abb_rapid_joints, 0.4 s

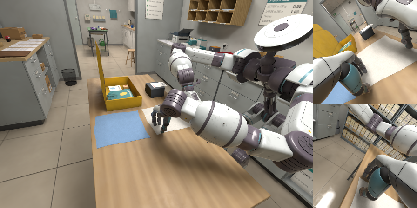R joints 132 42 -98 113 108 -49 -26, 633 14 30, 0 2 -100, 0 100 2, 37, tips 21 30 153, 30 87 155, 6 87 155. L joints 111 29 -66 78 101 -74 -46, 837 8 32, 1 -5 -100, -1 100 -5, 38, tips 21 -29 153, 30 -87 155, 6 -87 155. Torso joints 289. Base. Camera 1122 535 525, -37 -77 -52, -92 39 7
T_ROB_R: MoveAbsJ [132.1,42.4,-98.5,113.4,108.1,-49.0,-25.8], vmax, fine, tool0;
T_ROB_R: g_MoveTo 36.8;
T_ROB_R: Set_thumb [20.9,29.7,152.9];
T_ROB_R: Set_index [30.2,86.9,154.6];
T_ROB_R: Set_middle [5.7,87.0,154.6];
T_ROB_L: MoveAbsJ [110.9,28.6,-66.0,77.6,101.2,-74.4,-46.0], vmax, fine, tool0;
T_ROB_L: g_MoveTo 37.8;
T_ROB_L: Set_thumb [21.4,-28.8,153.3];
T_ROB_L: Set_index [30.0,-87.0,154.7];
T_ROB_L: Set_middle [5.6,-87.0,154.8];
Set_torso [288.7];
Set_base [0.0,0.0,0.0];

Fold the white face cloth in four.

T_ROB_R: MoveAbsJ [131.3,42.5,-98.7,113.4,107.3,-48.5,-26.0], vmax, fine, tool0;
T_ROB_R: g_MoveTo 37.1;
T_ROB_R: Set_thumb [21.1,30.3,152.9];
T_ROB_R: Set_index [30.1,86.5,154.6];
T_ROB_R: Set_middle [5.7,86.6,154.6];
T_ROB_L: MoveAbsJ [110.2,28.6,-66.0,77.6,100.9,-74.0,-46.4], vmax, fine, tool0;
T_ROB_L: g_MoveTo 38.0;
T_ROB_L: Set_thumb [21.2,-28.7,153.3];
T_ROB_L: Set_index [30.1,-87.8,154.8];
T_ROB_L: Set_middle [5.5,-87.8,154.9];
Set_base [0.0,-0.2,0.0];
